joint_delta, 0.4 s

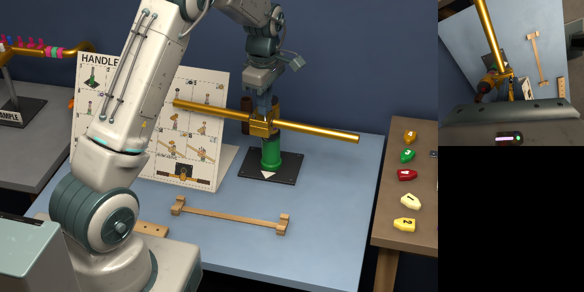R joints 24 35 12 97 -9 49 -84, 573 -142 1024, 0 0 -100, -97 25 0, 9. Torso joints 606. Base. Camera -553 -461 1860, 73 28 -63, 31 -95 -6

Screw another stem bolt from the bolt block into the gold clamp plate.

R500502500501499497501491 B500500500
